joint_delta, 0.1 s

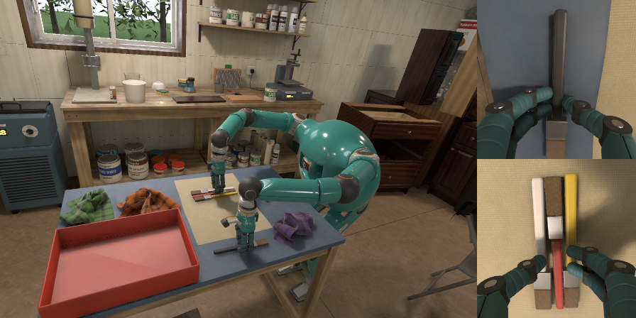R joints 129 35 -88 57 104 -87 -39, 636 -39 37, 0 -1 -100, 3 100 -1, 24, tips 0 -21 146, 12 20 147, -12 20 147. L joints 119 60 -85 59 -79 87 -71, 664 282 17, -1 0 -100, -10 -99 0, 11, tips 0 15 146, 12 -13 146, -12 -12 147. Torso joints 324. Base. Camera 1026 844 689, -43 -78 -46, -90 43 11

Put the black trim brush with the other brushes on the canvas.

R500499500498500500499501t500501500i500500500m500500500 L499499498499499500500489t500489496i500506498m500507498 B500500500
